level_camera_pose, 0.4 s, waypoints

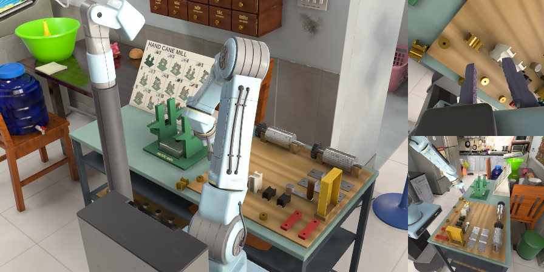R 7 807 1252, 21 92 33, 91 -30 27, 34. Base. Camera 955, -1 52 86, 100 3 0
R502702563521592533591470527034 B500500500

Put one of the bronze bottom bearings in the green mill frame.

R492709559527586543544449574034
